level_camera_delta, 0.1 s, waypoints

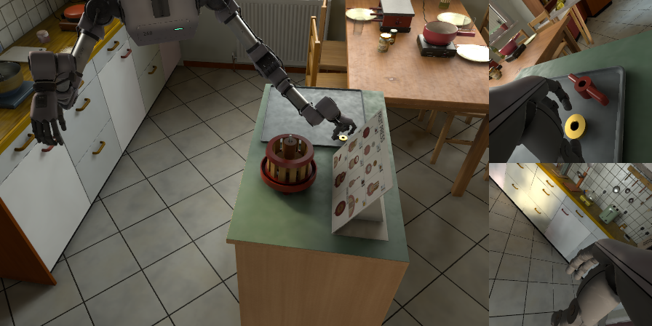R -609 761 986, 0 100 0, 10 0 -99, 60, tips 15 9 125, 24 84 126, 5 84 125, -14 84 121, -36 84 110. L 408 1115 1377, 1 100 0, -84 1 -54, 28, tips 15 -17 108, 24 -76 109, 5 -43 74, -11 -40 66, -27 -38 59. Base. Camera 1929, -2 67 74, 100 3 0

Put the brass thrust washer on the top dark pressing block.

R500500501500500500499t500500500i500500500m500499500r500499500l500500500 L500502500500501500501t500500500i500500500m500500500r500500500l500500500 B500500500
